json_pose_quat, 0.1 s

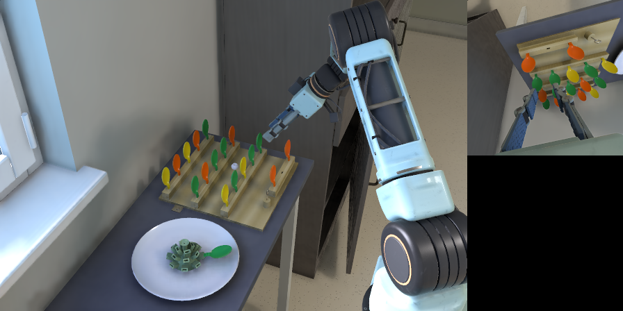R 442 -520 131, 58 1 -82, -3 100 0, 40. Base. Camera 81 586 968, 31 -72 -62, -92 -39 0
{"arm": {"position": [0.442, -0.520, 0.131], "rotation": [0.304, -0.013, 0.953, 0.003], "gripper": 0.040}, "base": [0.000, 0.000, 0.000]}

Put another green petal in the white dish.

{"arm": {"position": [0.450, -0.542, 0.108], "rotation": [0.377, -0.003, 0.926, 0.001]}}
